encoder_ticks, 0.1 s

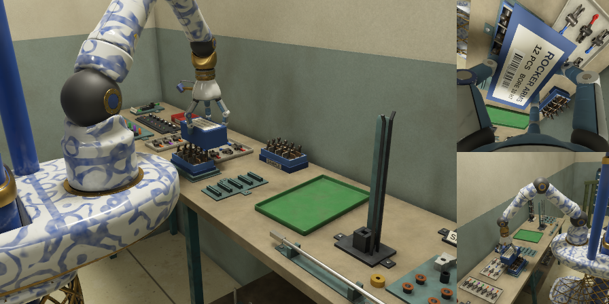R joints -29 39 6 95 -5 45 37, 483 272 130, 2 1 -100, 100 0 2, 80, tips 0 -63 146, 34 23 146, -32 24 145. Torso joints 523. Base. Camera -173 -809 539, 52 77 -37, 82 -57 -4
1721,2494,2111,3132,1991,2556,2466,80,0,-63,146,34,23,146,-32,24,145,523,0,0,2048

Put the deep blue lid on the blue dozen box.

1703,2449,2115,3228,1999,2494,2493,65,0,-29,142,31,2,142,-25,0,140,523,0,0,2048
